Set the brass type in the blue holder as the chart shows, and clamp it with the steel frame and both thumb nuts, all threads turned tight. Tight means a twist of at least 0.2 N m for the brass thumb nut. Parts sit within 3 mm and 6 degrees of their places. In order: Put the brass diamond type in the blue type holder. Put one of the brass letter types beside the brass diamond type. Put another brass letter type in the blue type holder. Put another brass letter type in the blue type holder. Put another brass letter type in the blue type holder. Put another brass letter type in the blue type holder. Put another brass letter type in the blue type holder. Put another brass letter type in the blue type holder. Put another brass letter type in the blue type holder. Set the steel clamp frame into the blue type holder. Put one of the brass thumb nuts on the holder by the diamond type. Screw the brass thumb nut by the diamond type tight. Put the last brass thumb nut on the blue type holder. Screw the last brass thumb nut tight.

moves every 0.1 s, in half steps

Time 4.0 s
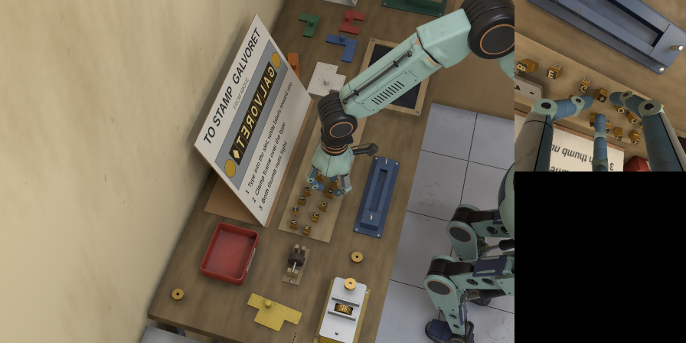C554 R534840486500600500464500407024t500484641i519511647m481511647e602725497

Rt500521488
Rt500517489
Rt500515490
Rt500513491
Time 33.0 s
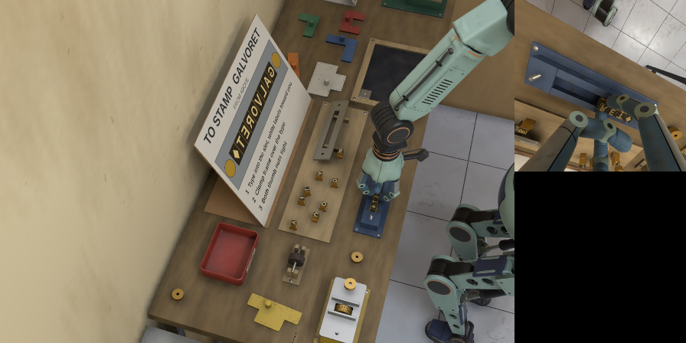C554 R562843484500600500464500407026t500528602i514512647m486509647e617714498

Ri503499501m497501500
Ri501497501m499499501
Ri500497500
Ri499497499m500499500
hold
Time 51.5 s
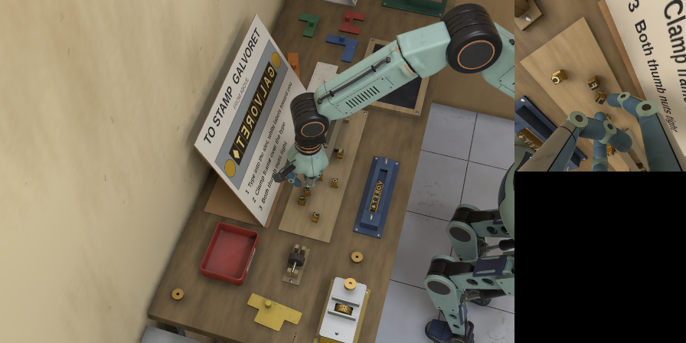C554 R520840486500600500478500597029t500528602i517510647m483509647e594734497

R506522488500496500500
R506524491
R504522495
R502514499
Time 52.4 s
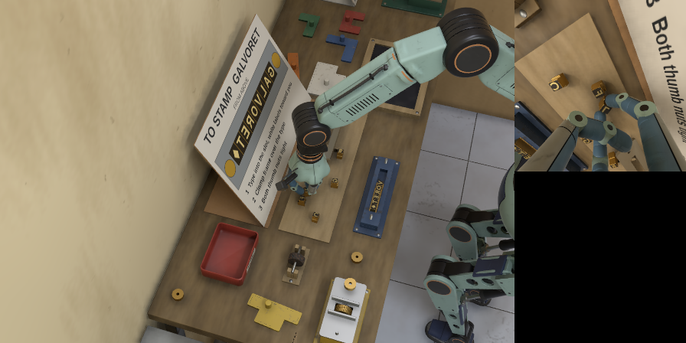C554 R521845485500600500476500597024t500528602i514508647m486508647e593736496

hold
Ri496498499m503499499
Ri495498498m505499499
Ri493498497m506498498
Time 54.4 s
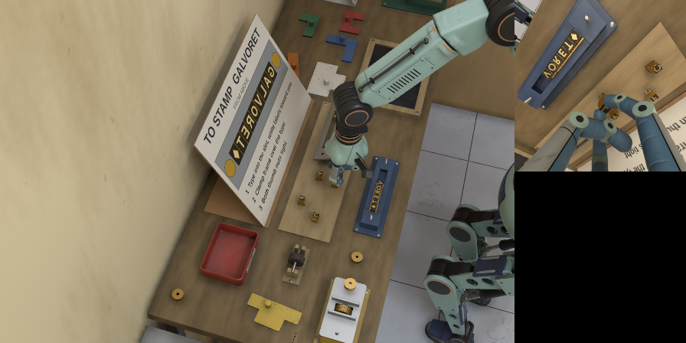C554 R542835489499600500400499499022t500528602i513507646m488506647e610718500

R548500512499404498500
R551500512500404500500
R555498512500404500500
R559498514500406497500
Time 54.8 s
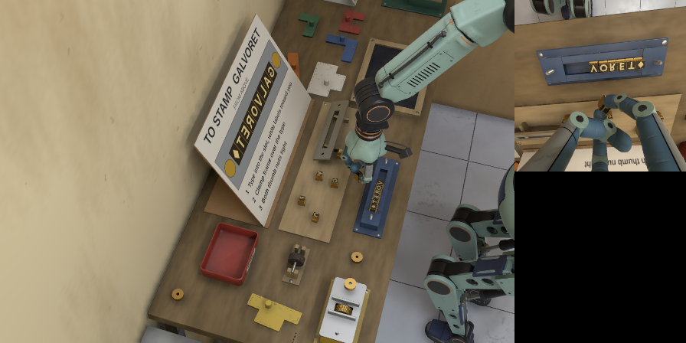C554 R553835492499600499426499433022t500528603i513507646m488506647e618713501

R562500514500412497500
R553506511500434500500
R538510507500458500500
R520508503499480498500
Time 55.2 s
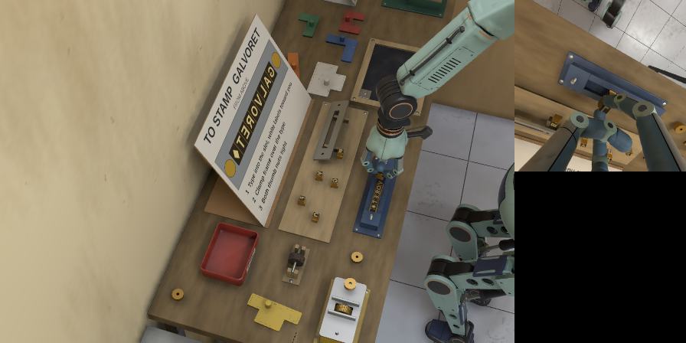C554 R565836495499600500468500405022t500528602i513507646m488506647e624710503

R506502501
R500500500502500499500
hold
hold
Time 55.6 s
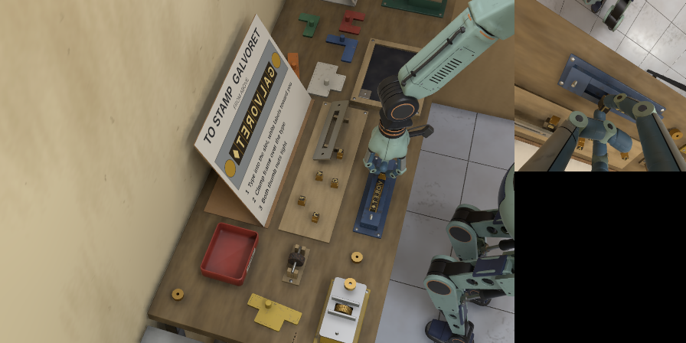C554 R565836495500600500470500405022t500528603i513507646m488506647e624710503

hold
R498504501500496500500
R497508502500494500500
R497510502498494501500
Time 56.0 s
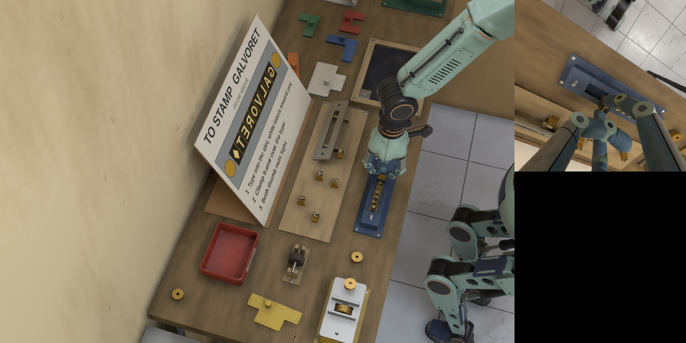C554 R565837495500600500472500404022t500528602i513507646m488506647e623710503

R500512500
R502512499500498500500
R500512500
R500510500
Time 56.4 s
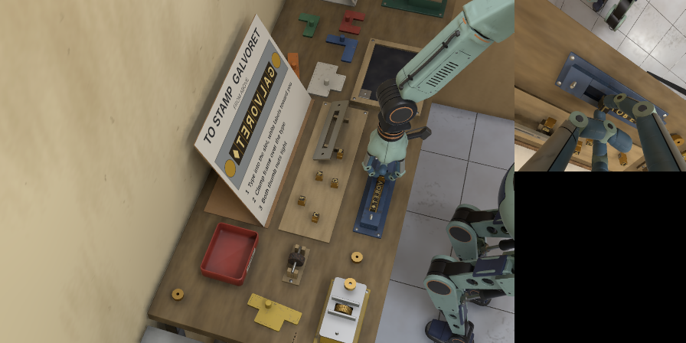C554 R565840495500600500474500403022t500528602i513507646m488506647e621711503

R500510500
R499510498
R498510497
R499510496
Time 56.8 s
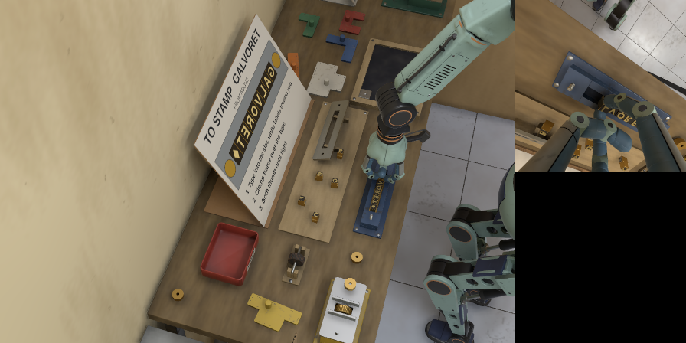C554 R565842495500600500474500403022t500528603i513507646m488506647e620712502

Rt500500498i498500500m500501500
Ri497500501m501502500
Rt500500499i495500500
Rt500500501i493500499m502503499
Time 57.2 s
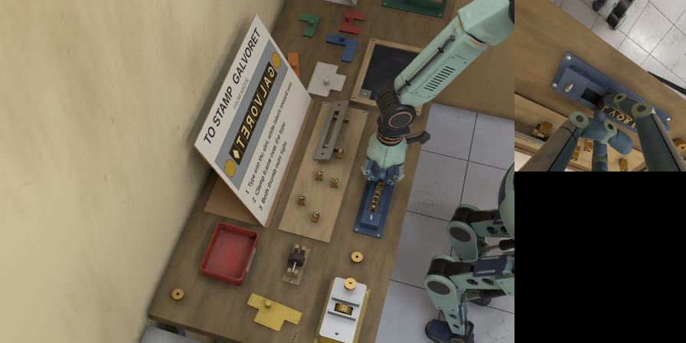C554 R565843494500600500474500403023t500528601i513507648m487507647e619712502

Rt500500502i498501500m497505500
Ri501502499m495505499
Ri503503499m494504499
Ri505504499m496501500
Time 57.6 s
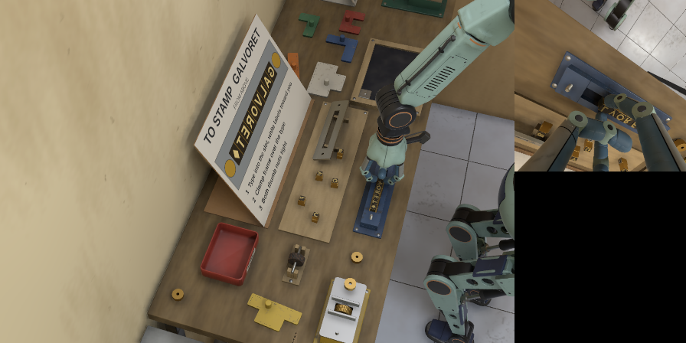C554 R565843494500600500474500403027t500529603i514508647m483511646e619712502

Ri505502500m500498501
Ri501500501m502497501
Ri500499500
Rm502498500
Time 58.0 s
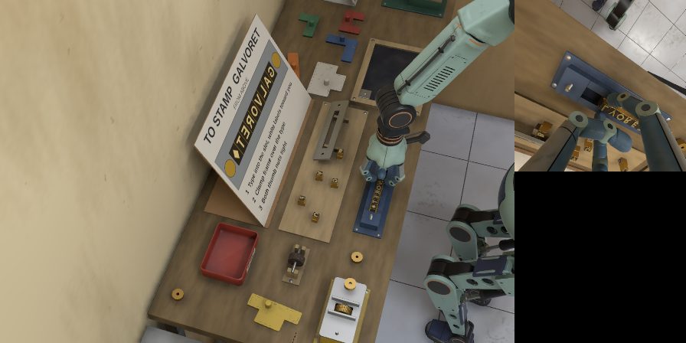C554 R565843494500600500474500403028t500528603i517509647m483509647e619712502

Ri499499500
Rm501500500
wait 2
R497480500500504500500
R491462501500516500500
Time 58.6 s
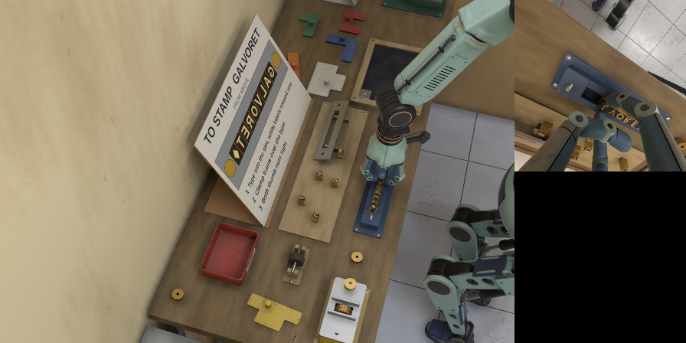C554 R564841494500600500473500404027t500528603i516509647m484509647e620712502

R475468503500548500500i500500499
R459484505502578499500m499500499
R454494504502594499500
R456498505500598500500i501501500
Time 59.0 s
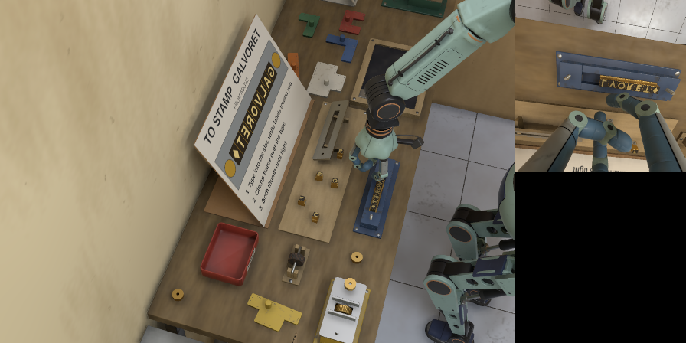C554 R558836495500600500436500423027t500529603i516509647m484509647e619713502

R464500504500598500500m500501500
R464500504501600502500
R465502503501600502500
R465502503500600500500
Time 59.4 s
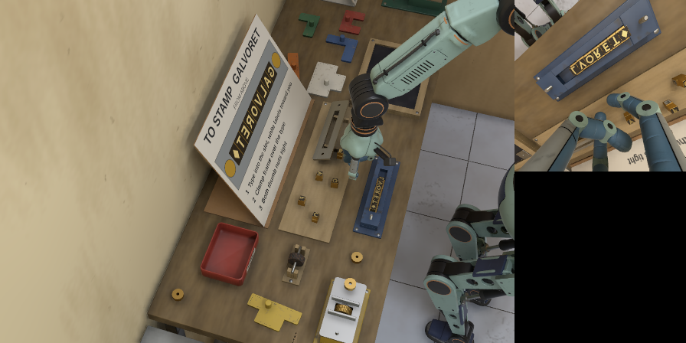C554 R549836496500600500400500496028t500528603i517510647m484510646e614716502

R465500503500600500500
R467500502503598500500
R465500503503600500500
R465500503501598502500
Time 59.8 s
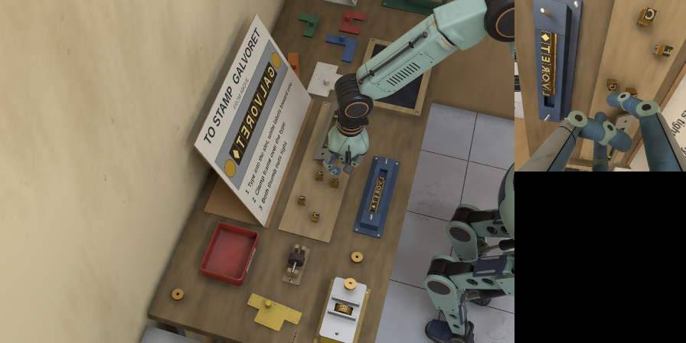C554 R543836496500600500418500558028t500529603i517510647m484510646e609719502

R464500504501600502500
R461500504500600500500
R456502505500598500500
R454504504501590502500
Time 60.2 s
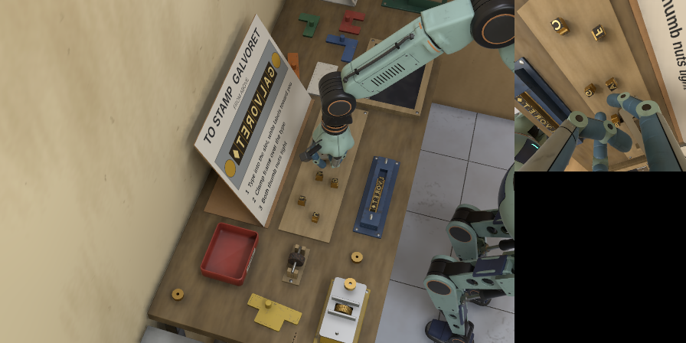C554 R533836497501600500488501599028t500528603i517510647m484510646e604724502

R464514504501564502500
R477522502501536502500
R490518500500514500500
R497506500
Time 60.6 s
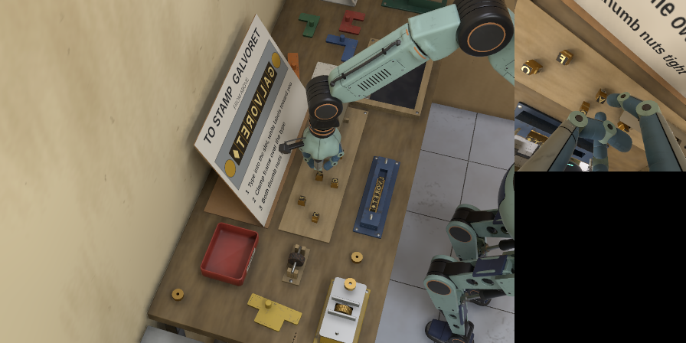C554 R527840498500600500520500598028t500528603i517510647m484510646e599728502

hold
R500500500501500502500
R500500500
hold
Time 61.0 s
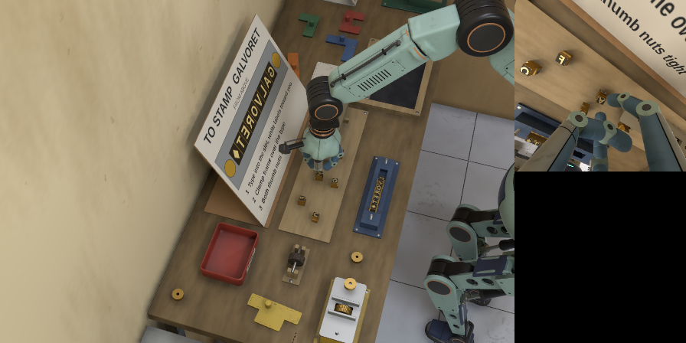C554 R527840498500600500521500598028t500529603i517510647m484510646e599728502

R500502500
R501512494
R502522489
R500526490
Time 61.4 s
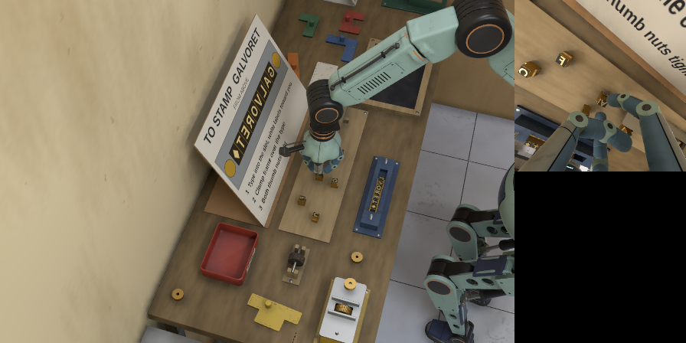C554 R528842497500600500521500598028t500528603i517510647m484510646e598729502

R500522497
R500512500
hold
hold
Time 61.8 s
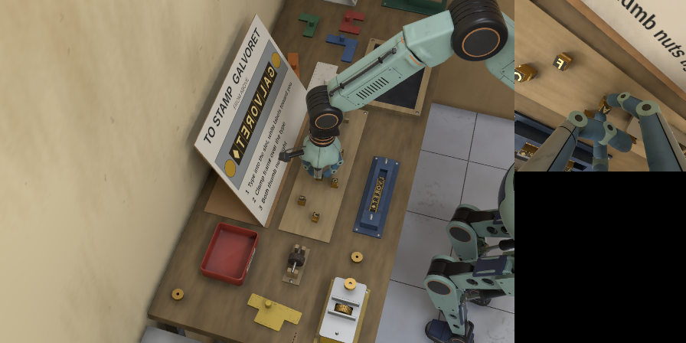C554 R527845496500600500521500598028t500529603i517510647m484510646e597730501

hold
Ri495497500m505497500
hold
hold
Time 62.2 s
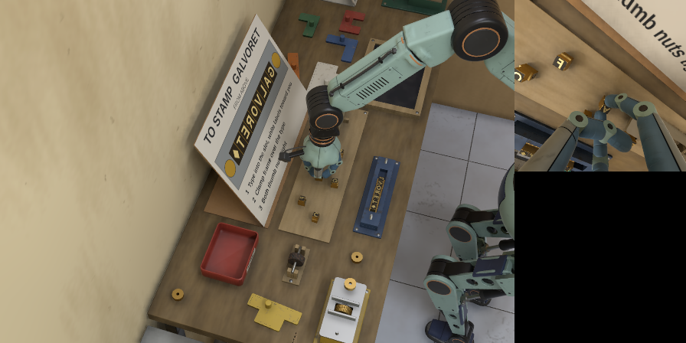C554 R528845496500600500521500598024t500528603i514508647m486508647e597730501

hold
Ri496498499m503498500
Ri494498498m505497499
Ri493498498m506497499
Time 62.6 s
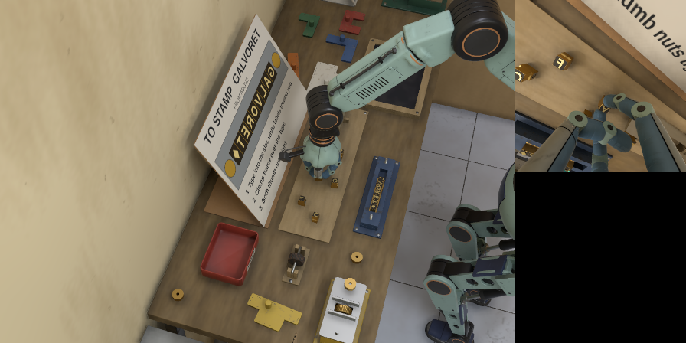C554 R528845496500600500521500598022t500528603i513507647m487507647e597730501

Ri492498497m507498498
Ri492499496m507499496
Ri491500495m507501496
hold
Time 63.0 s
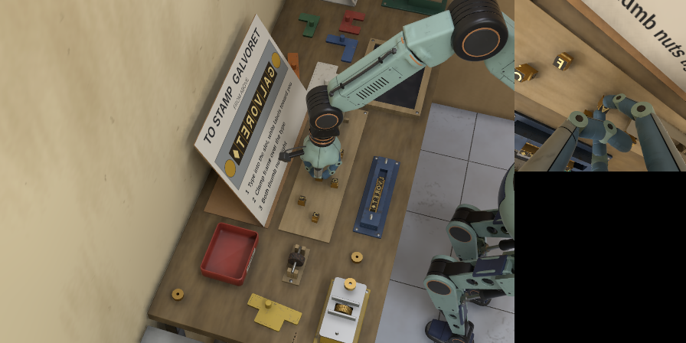C554 R528845496500600500520500598022t500528603i512506647m487506647e597730501

hold
R500478500
R503458500499494498500
R513448501500464500500
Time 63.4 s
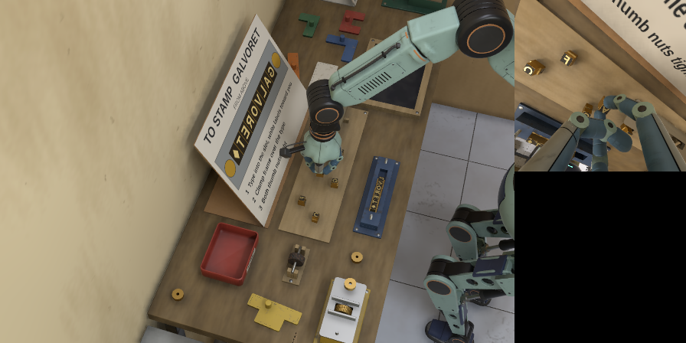C554 R528840496500600500516500599022t500528603i512507646m487507647e599728502

R526454501500432500500
R537470503499412498500
R542490504499404498500
R541500502497402500500
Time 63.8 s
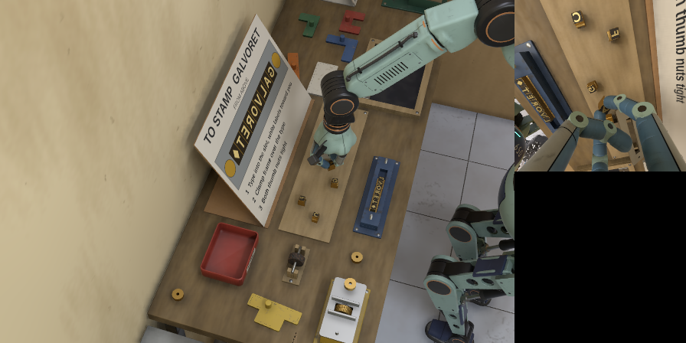C554 R536835497500600500452500587022t500529603i512507646m487507647e606722502

R543500501497400500500
R541500502500400500500
R538500502500400500500
R536500501499402498500
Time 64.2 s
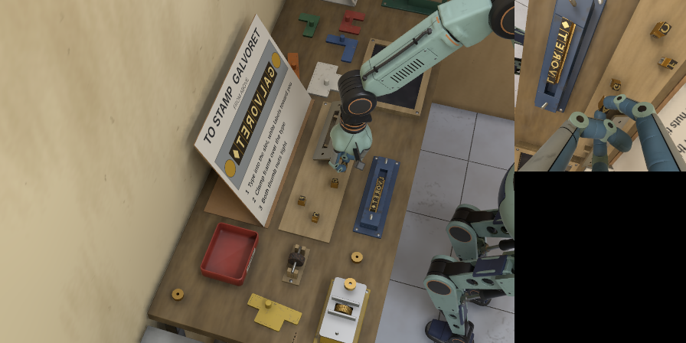C554 R544835497500600500408500539022t500528603i512507646m487507647e612717503

R536498501499402498500
R538500502500402500500
R540500501500400500500
R541500502499400498500
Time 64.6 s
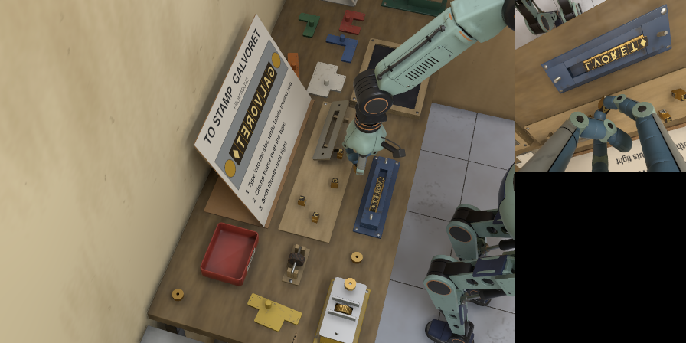C554 R553835497500600500409500458022t500528603i512507646m487507647e617714503

R544498503499400498500
R547500503499404498500
R548500502499410498500
R541504502500432500500
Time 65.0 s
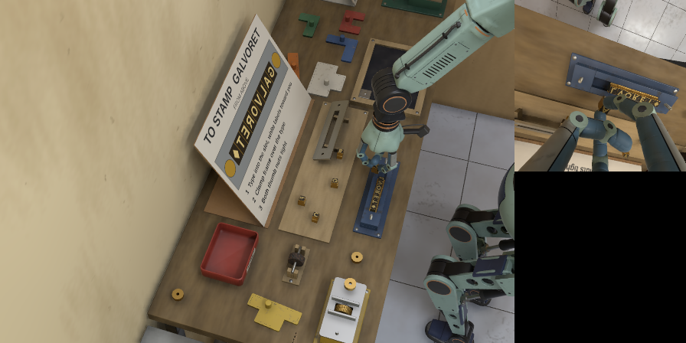C554 R562835498500600500451500413022t500528603i512507646m487507647e623710504

R530510500500456500500
R516508501500478500500
hold
R500500500
hold
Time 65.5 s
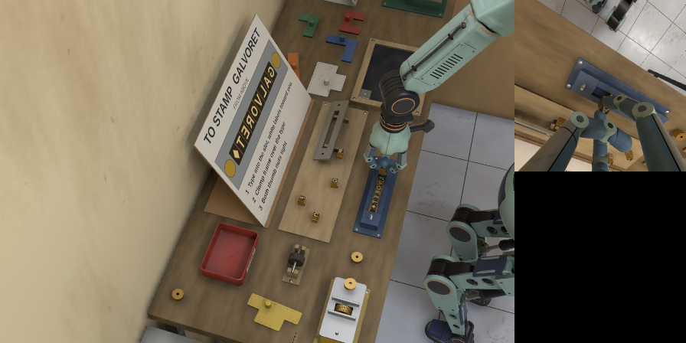C554 R566836498500600500470500405022t500528603i512507646m487507647e625709504

hold
R500504500
R500508500
R500510500
R500510500
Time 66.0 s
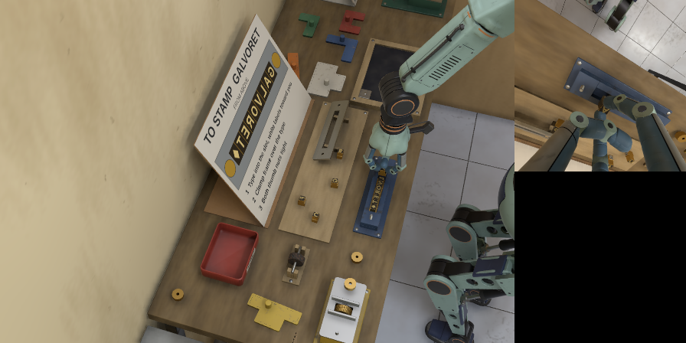C554 R566838498500600500470500405022t500528603i512507646m487507647e624710504

R501510502
R501510502
R500510500
R500510500
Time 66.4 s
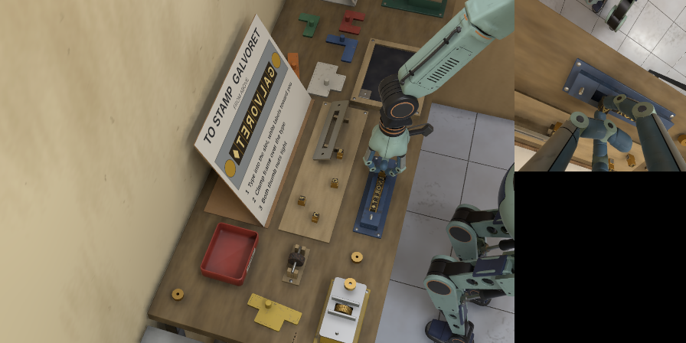C554 R566840498500600500470500405022t500528603i512507646m487507647e622711504

R502510499
R500510497
R498510497i500499502m502499500
R498508497m503499500
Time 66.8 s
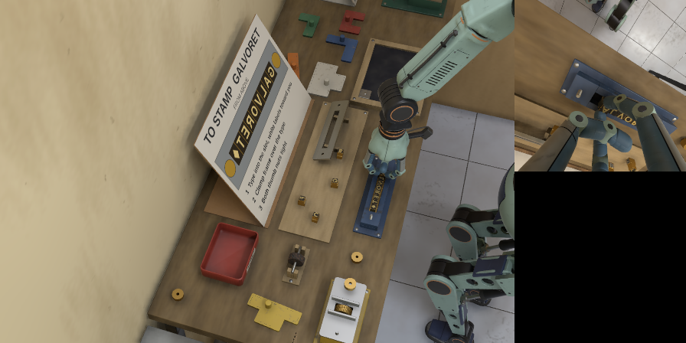C554 R566842498500600500470500405022t500528603i512507646m487507647e621712504

Rm505498499
Rt500500498i497499500m506498498
R500502500i495499498m506498497
Ri494500496m506498496
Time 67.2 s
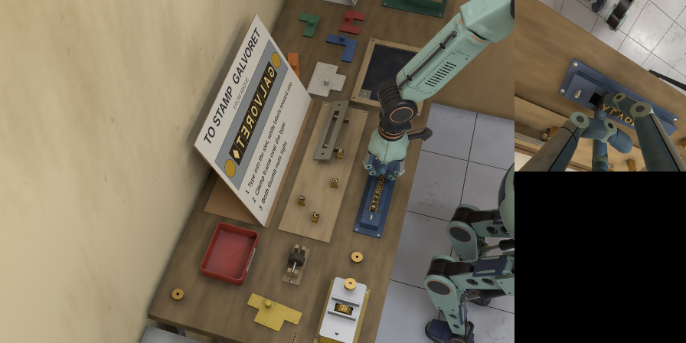C554 R566843498500600500470500405022t500528601i514506648m488506647e620712504

Ri495501497m506499496
R500500500t500500501i495502497
Ri493502496m505501497
R500498500i491502496
